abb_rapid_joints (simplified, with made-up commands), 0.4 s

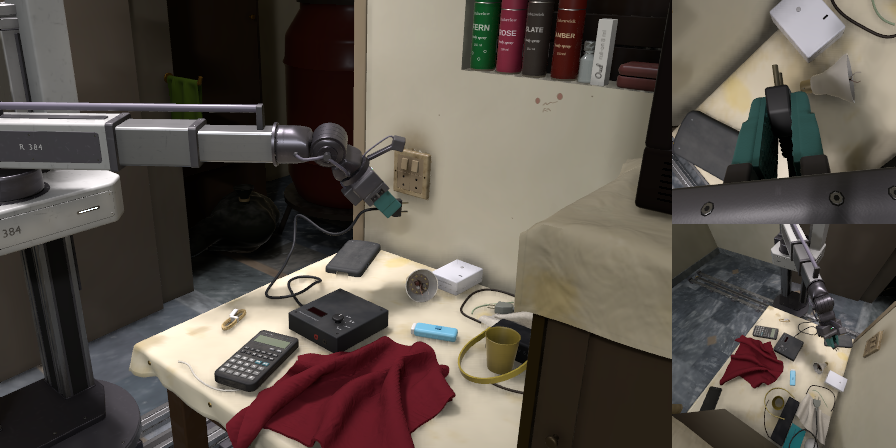R joints -38 135 124 17 -50 -23, 632 514 840, 36 57 -74, 83 -56 -2, 14. Torso joints 505. Camera 1408 -479 1306, -63 68 -37, 73 68 0
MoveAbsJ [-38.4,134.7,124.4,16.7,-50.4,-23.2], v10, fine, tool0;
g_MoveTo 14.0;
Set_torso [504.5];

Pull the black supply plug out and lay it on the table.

MoveAbsJ [-37.1,140.0,129.8,2.9,-49.6,-2.6], v150, fine, tool0;
g_MoveTo 0.0;
